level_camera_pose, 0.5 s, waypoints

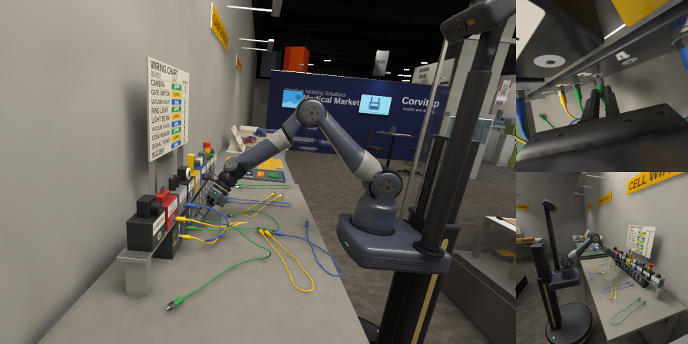R -173 421 857, -49 79 -37, 1 43 90, 12. Base. Camera 474, 2 26 97, 100 -9 0
R457605464451579463501543590012 B500500500

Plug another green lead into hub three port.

R453605465450579464501543590000
